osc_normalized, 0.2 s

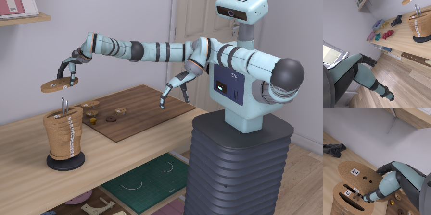R 671 -303 1115, 30 8 -95, 30 -95 1, 65, tips 13 0 105, 18 79 106, 3 77 105. L 431 119 1155, 0 0 -100, -100 0 0, 81, tips 13 10 103, 18 -89 104, 3 -90 105. Base. Camera 1071 1061 1668, -48 -77 -42, -86 50 6

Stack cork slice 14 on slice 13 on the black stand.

[-0.029, 0.035, -0.135, 0.016, -0.073, 0.008, -0.24, 0.000, 0.000, 0.000, 0.000, 0.000, 0.000, 0.000, 0.000, 0.000, 0.000, 0.000, 0.000, 0.000, 0.000, 0.000, -1.00, 0.000, 0.000, 0.000, 0.000, 0.000, 0.000, 0.000, 0.000, 0.000, 0.000, 0.000, 0.000]
